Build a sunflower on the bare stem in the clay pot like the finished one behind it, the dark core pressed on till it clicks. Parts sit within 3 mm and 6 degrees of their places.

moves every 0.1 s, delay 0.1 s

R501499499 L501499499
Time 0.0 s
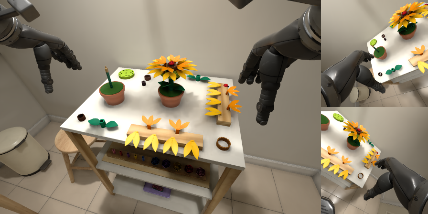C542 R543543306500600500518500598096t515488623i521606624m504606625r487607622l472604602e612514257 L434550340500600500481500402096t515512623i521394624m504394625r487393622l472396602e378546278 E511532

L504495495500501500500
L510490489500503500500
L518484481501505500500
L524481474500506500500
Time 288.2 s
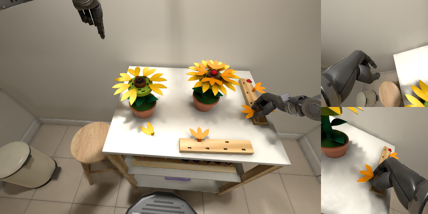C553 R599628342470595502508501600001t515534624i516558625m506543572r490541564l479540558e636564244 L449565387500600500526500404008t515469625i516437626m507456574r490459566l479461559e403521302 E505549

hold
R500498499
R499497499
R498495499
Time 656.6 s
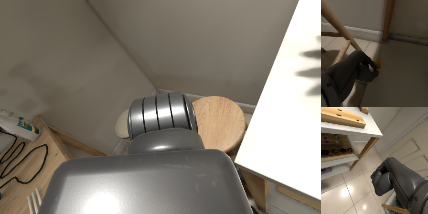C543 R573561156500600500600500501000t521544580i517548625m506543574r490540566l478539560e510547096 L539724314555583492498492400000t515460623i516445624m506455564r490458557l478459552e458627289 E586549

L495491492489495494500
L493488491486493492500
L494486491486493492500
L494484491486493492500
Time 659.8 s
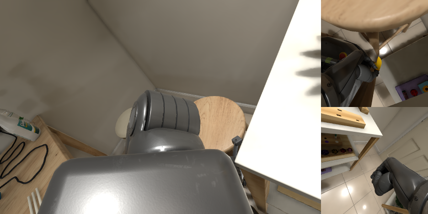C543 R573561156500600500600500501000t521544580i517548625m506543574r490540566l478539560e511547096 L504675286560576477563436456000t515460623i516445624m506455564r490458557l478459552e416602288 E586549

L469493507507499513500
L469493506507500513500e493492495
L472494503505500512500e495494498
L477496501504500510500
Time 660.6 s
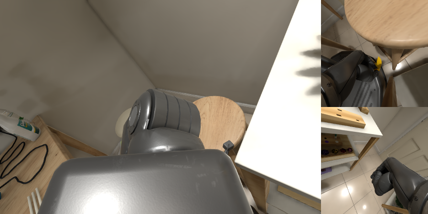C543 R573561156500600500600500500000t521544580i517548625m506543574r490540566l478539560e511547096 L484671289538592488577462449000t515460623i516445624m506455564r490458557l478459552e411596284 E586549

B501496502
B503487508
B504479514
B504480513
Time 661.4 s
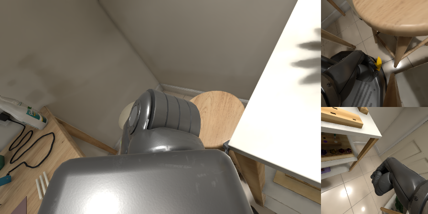C543 R573560157500600500600500501000t521544580i517548625m506543574r490540566l478539560e510547096 L483671288538592488578462450000t515460623i516445624m506455564r490458557l478459552e411596285 E586549

B492450537
B492443542
B492442543
B492447540
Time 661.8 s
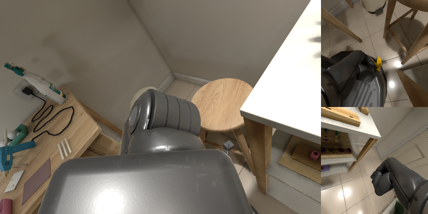C543 R573561156500600500600500500000t521544580i517548625m506543574r490540566l478539560e509547098 L484671289538592488577462449000t515460623i516445624m506455564r490458557l478459552e412596288 E586549

B493456533
B495470523
B498484512
hold
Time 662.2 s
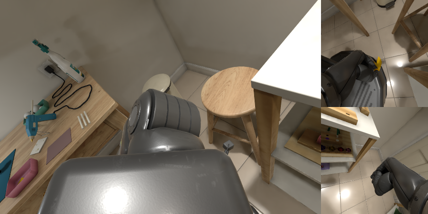C543 R573561157500600500600500500000t521544580i517548625m506543574r490540566l478539560e510547098 L484671290538592488577462449000t515460623i516445624m506455564r490458557l478459552e411596287 E586549

hold
L499499500500500501500
hold
L500499499
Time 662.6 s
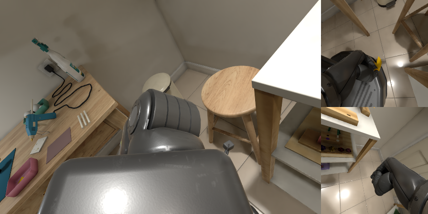C543 R573560157500600500600500501000t521544580i517548625m506543574r490540566l478539560e511547096 L483671289537592488578462449000t515460623i516445624m506455564r490458557l478459552e411596284 E586549

hold
hold
hold
E497500
E483499
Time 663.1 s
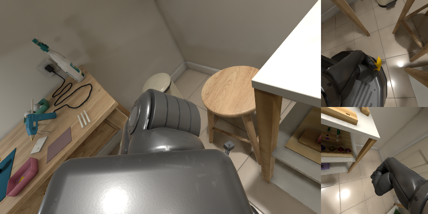C543 R573561156500600500600500501000t521544580i517548625m506543574r490540566l478539560e511547096 L484671289537592488578463449000t515460623i516445624m506455564r490458557l478459552e411597284 E586549

E460499
E430498
E401497
E374496
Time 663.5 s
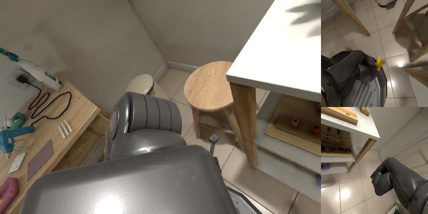C548 R587559173500600500598500521000t521544580i517548625m506543574r490540566l478539560e539546101 L473670284538592496587463467000t515460623i516445624m506455564r490458557l478459552e403595265 E575548

E353496
E339495
E332495
E333495
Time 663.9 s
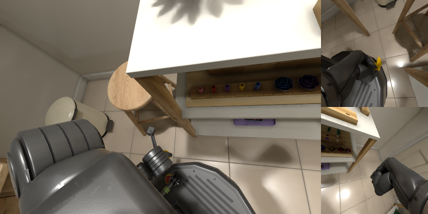C564 R606554237500600500565500576000t521544580i517548625m506543574r490540566l478539560e611541151 L448665256533592520589463526000t515460623i516445624m506455564r490458557l478459552e404590199 E540547

E341495
E357496
E379497
E407498
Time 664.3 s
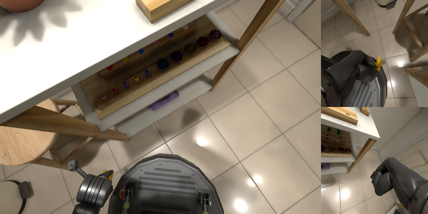C575 R583552296500600500510500599000t521544580i517548625m506543574r490540566l478539560e636539228 L442663221515592535559463572000t515460623i516445624m506455564r490458557l478459552e439588148 E502546

E438498
hold
hold
hold
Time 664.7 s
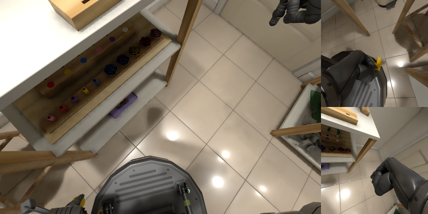C573 R565552313500600500486500599000t521544580i517548625m506543574r490540566l478539560e633539259 L445663207507592538540463584000t515460623i516445624m506455564r490458557l478459552e459588136 E486546

hold
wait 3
R500497499 L500498500
R500494498e500497499 L500495500e500498500
R500489498501500500500e500492498 L500491501501500500500e500494499
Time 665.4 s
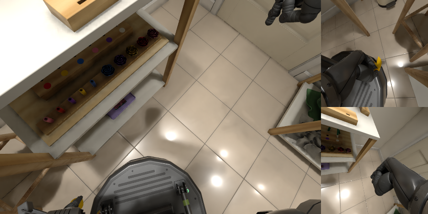C573 R564552313500600500486500599000t521544580i517548625m506543574r490540566l478539560e632539260 L445663207506592538539463584000t515460623i516445624m506455564r490458557l478459552e460588136 E486546

R500484498e500487496 L499487501e500491499
R500481498e500482495 L499484500e501488499
R499478498e499478495 L499481500e501486499
R499475499501500500500e499475494 L500477501501500500500e501484499
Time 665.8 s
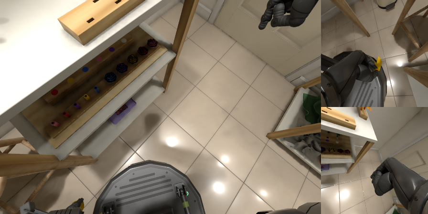C570 R563555318500600501485499599000t521544580i517548625m506543574r490540566l478539560e631544265 L444666212506592539539462584000t515460623i516445624m506455564r490458557l478459552e460594140 E486546

R499472499e498476496 L500474500e502483498
R499473499e497478497 L500474500e502483498
R499474499e498477496 L499475500e501483499
R499477499e499476494 L499477500e501483500
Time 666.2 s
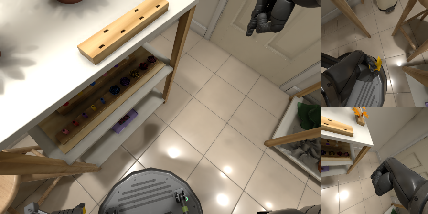C566 R560558327500600502484498599000t521544580i517548625m506543574r490540566l478539560e628548273 L443670220506592540538461584000t515460623i516445624m506455564r490458557l478459552e459602147 E486546

R499478499e499476493 L500479499e501483500
R499478500e499477494 L500479499e501482500
R500475500e499476494 L500476500e501482499
R500476500e499476494 L499477500e500482500
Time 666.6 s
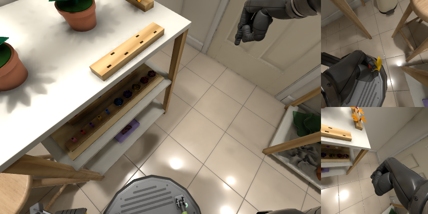C562 R558563336500600501484499599000t521544580i517548625m506543574r490540566l478539560e625552280 L441675228505592540538461584000t515460623i516445624m506455564r490458557l478459552e458609155 E486546

R499477499e499477494 L499477500e500482500
R499478500e499477494 L499479499e500482500
R499479500e499478495 L500479499e501482500
R499480500e499479495 L500480499e501482500
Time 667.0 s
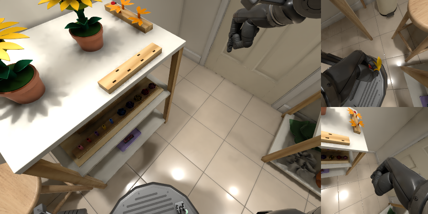C558 R556567343500600501483498599000t521544580i517548625m506543574r490540566l478539560e622555286 L439679236505592540537461584000t515460623i516445624m506455564r490458557l478459552e457614162 E486546

R499477500e498478496 L499477500e501482500
R499478500e498479496 L499478500e500482500
R498478500e498479496 L500479500e500482500
R499480501e498479496 L500480500e500482500
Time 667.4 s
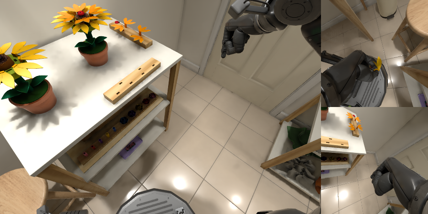C555 R554570350500600501483499598000t521544580i517548625m506543574r490540566l478539560e620558291 L437681242505592540537461584000t515460623i516445624m506455564r490458557l478459552e456618168 E486546

R499479501e498479496 L500479500e500482500
R499479501e498480496 L499479500e501482500
R498479500e498480497 L499479499499500500500e501482500
R499480500e498480497 L500480499e500482500
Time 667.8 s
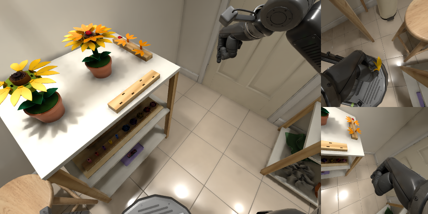C553 R552572356500600501483498598000t521544580i517548625m506543574r490540566l478539560e617560296 L436684247505592540537461584000t515460623i516445624m506455564r490458557l478459552e454621174 E486546

R499481501e498481497 L500480500e500482500
R499481501499500500500e498481497 L499481501e500481500
R498479501e498479497 L499479500e500480500
R499478501e498478497 L500478500e500480500
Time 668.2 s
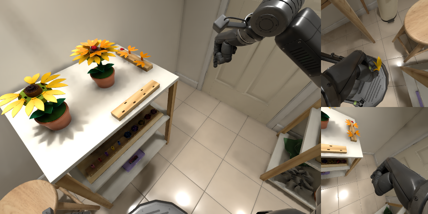C550 R551574361500600501482499598000t521544580i517548625m506543574r490540566l478539560e615562299 L435686252505592539537462585000t515460623i516445624m506455564r490458557l478459552e453624179 E486546

R499479501e498480498 L500478500e501480500
R499480501e498481498 L499479500e501480500
R498478501e497480498 L499478500e500480500
R498479501e498480498 L499479499e500480500
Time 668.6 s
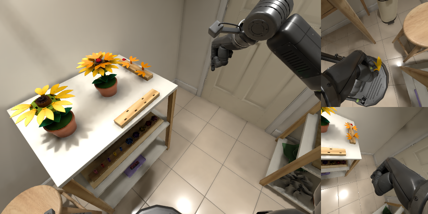C549 R550575365500600501482499598000t521544580i517548625m506543574r490540566l478539560e613564303 L434687255505592539537462585000t515460623i516445624m506455564r490458557l478459552e453625182 E486546

R498479501e498481498 L499480500e500480500
R499479501e498481498 L499479500499500500500e500480501
R499479501e498481499 L500478500e500479501
R499479501e498481499 L500478500e500479500
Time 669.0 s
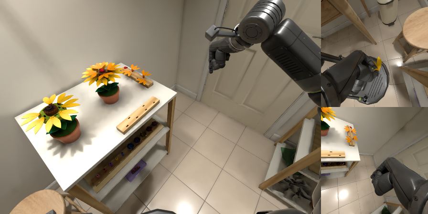C547 R549577368500600501482499598000t521544580i517548625m506543574r490540566l478539560e612565305 L433688258505592539537462585000t515460623i516445624m506455564r490458557l478459552e452627185 E486546

R499480501e498482499 L500480500e500479500
R498483501e498483499 L499484500e500479500
R498487501e498486499 L499487500e500482501
R498491501 L499491500e500488501
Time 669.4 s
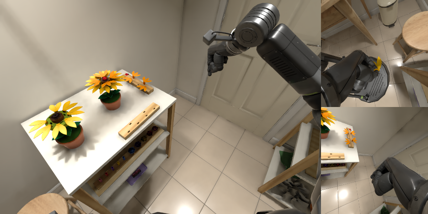C546 R548578370500600501482499598000t521544580i517548625m506543574r490540566l478539560e610567306 L433690260505592539537463585000t515460623i516445624m506455564r490458557l478459552e451628187 E486546

R499496500 L499495500500500499500
hold
R499498500499500500500
hold
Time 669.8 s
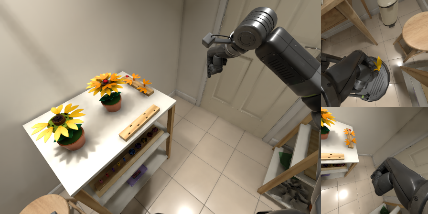C546 R548580370500600500482500598000t521544580i517548625m506543574r490540566l478539560e610567306 L433690260505592539537462585000t515460623i516445624m506455564r490458557l478459552e451627187 E486546

hold
hold
hold
B502500507
B505501519
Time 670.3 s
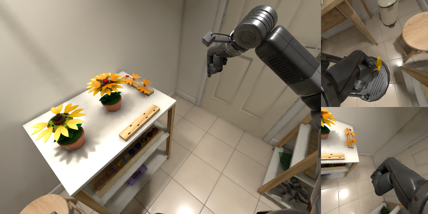C546 R548579370500600500482500598000t521544580i517548625m506543574r490540566l478539560e610567306 L433690260505592539537462585000t515460623i516445624m506455564r490458557l478459552e451627187 E486546

B509501533
B513502546
B516502557
B518502565
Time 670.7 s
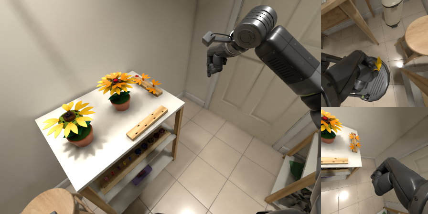C546 R548579371499600500482500598000t521544580i517548625m506543574r490540566l478539560e609567307 L433690260505592539537462585000t515460623i516445624m506455564r490458557l478459552e451627188 E486546

B520503572
B521503576
R498499500 B521503577
B520503576
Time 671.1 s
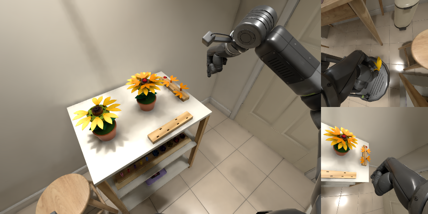C546 R548579370500600500482500598000t521544580i517548625m506543574r490540566l478539560e609567307 L433690260505592539537462585000t515460623i516445624m506455564r490458557l478459552e451627187 E486546

B519503572
B518503565
B515502556
B512502546
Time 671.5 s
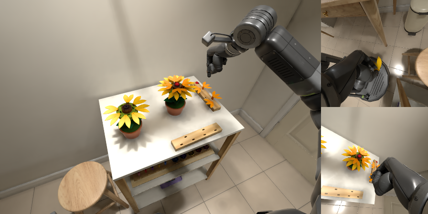C546 R548579370500600499482500598000t521544580i517548625m506543574r490540566l478539560e610567306 L433690260505592538537462585000t515460623i516445624m506455564r490458557l478459552e451627187 E486546

B509501532
B505501519
hold
hold
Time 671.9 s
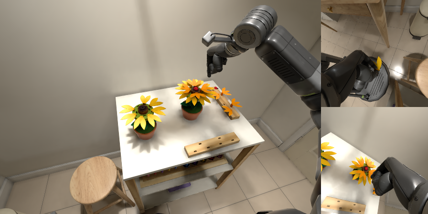C546 R548579370500600499482501598000t521544580i517548625m506543574r490540566l478539560e610567306 L433690259505592538537462585000t515460623i516445624m506455564r490458557l478459552e451626187 E486546

hold
hold
hold
hold
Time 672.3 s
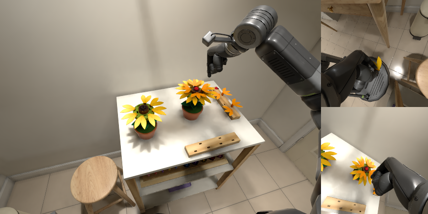C546 R548579370500600500482500598000t521544580i517548625m506543574r490540566l478539560e610567307 L433690260505592539537462585000t515460623i516445624m506455564r490458557l478459552e451627188 E486546

Rt499500501i499501500
Rt499500513i498513503
Rt497486535i497534504
Rt495459542i497549501
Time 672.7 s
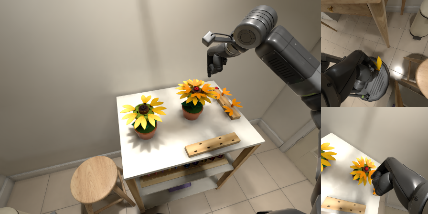C546 R548579370500600500482500598000t521544583i517550625m506543574r490540566l478539560e610567306 L433690260505592539537462585000t515460623i516445624m506455564r490458557l478459552e451627187 E486546

Rt495447528i499545496l501500500
Rt498461509i501528495
Rt499480499
Rt500492498
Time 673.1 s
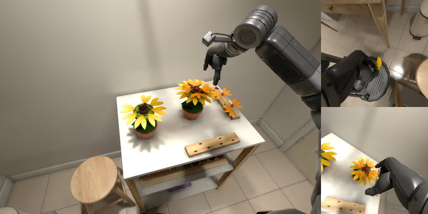C546 R548579370500600500482500598061t515496625i515601625m506543574r490540566l479539560e610567306 L433690260505592539537462585000t515460623i516445624m506455564r490458557l478459552e451627187 E486546

hold
Lt499497499i501506498
R499502498498501502500t500508501i500496501 L498497505501501500500
R500510494493503507500t500514501i500490501 L494491516505504502500
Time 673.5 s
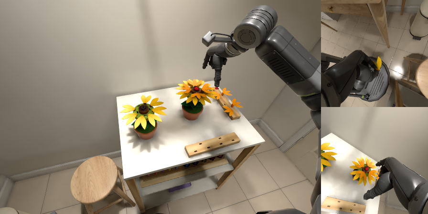C546 R548579370500600500482500598071t516488623i515605624m506543574r490540566l479539560e610567306 L433690260505592539537462585000t515461623i516445624m506455564r490458557l478459552e451627187 E486546

R502517489488504511500t500515501i500489501 L489483529509507504500
R503520487485505512500t499513500i499487500 L487476540513510505500e484505510
R503520485484506513500t499513500i499487500 L486471545515512506500e481506512
R502519485484506513500t500514500i500487500 L487468547515512506500e481505514
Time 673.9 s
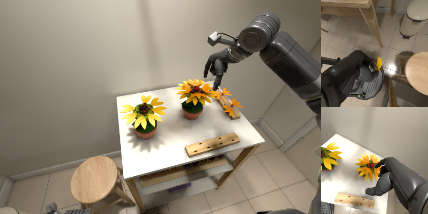C546 R549585366487598486487512598048t515505624i515592625m506543574r490540566l479539560e613569303 L430684270505588548546455577000t515461623i516445624m506455564r490458557l478459552e448628190 E486546

R503517485484506512500t500514500i500487500 L489466545515512506500e483505515
R504516485484507511500t500510500i500488500 L492464545515513507500e483504515
R503516484484507511500t500508500i500488500 L495463543515513507500e478503515
R503514484484507512500t500498500i500498500m500500499 L497460542515513507500e475502516
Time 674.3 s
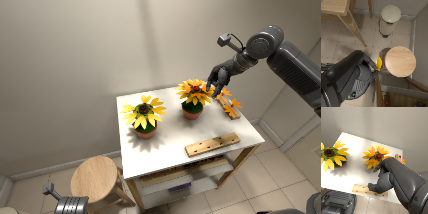C546 R550592359468589467492532594024t515521624i515575625m506543574r490540566l479539560e617571298 L426670289507576564562446557000t515461623i516445624m506455564r490458557l478459552e441630196 E486546

R503513485484507511500t500498500i500499500m500501500 L499459539515512507500e478502517
R502512485484507511500t500503500i500497500 L501459538515513507500e483502517
R502511486484508511500t500503500i500497500m500500499l500500499 L503458537515513508500e485502518
R501510487485508511500t500501500i500499500m500500501l501500500 L505457535514513508500e486501519
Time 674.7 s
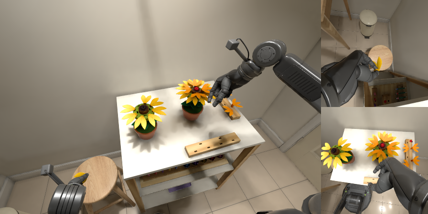C546 R550597351451573453494551586021t515522625i515571625m506544574r490540566l479539560e621571292 L426653306513562577576444533000t515461623i516445624m506455564r490458557l478459552e432631203 E486546

R500509487484507511500t500502500i500499500m500500501 L508456533514513508500e486500520
R500508487484507511500i500498500m500500499r500500499l500500499 L511456531514513507500e487500520
R499508489485508511500t500501500i500499500m499500500r500501500l499500500 L513457529514513507500e488500521
R498508490485508511500t500502500i500498500m500500499r500500499l500500499 L516457528514514508500e489499522
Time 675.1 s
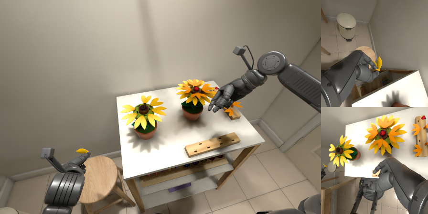C546 R550601346435552445493568573016t515525625i515569625m506544574r490540566l479539559e624571287 L429635320522549585586449507000t515461623i516445624m506455564r490458557l478459552e426631212 E486546

R498507491485508511500t500501500i500499500m500500501r500500501l501500501 L519457526514514508500e489498523
R497507492485508512500 L522458525513514508500e490498524
R497507493485508512500 L524460523513514507500t501496500i501505499e491497525
R497507494485508512500 L528461522512515507500
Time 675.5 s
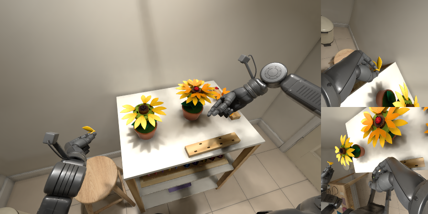C546 R549603342422529445488580558015t515526625i515567625m506543574r490540566l479539560e625571283 L438617331534535587590460481000t515461623i516445624m506455564r490458557l478459552e422631221 E486546

R496507496486508512500 L531463520512516507500
R495507497486509512500 L535466519511516507500t500495498i501506498
R495508498486509512500 L537470518511516507500e495494528
R495509499486510512500 L541472517510517507500e495492529
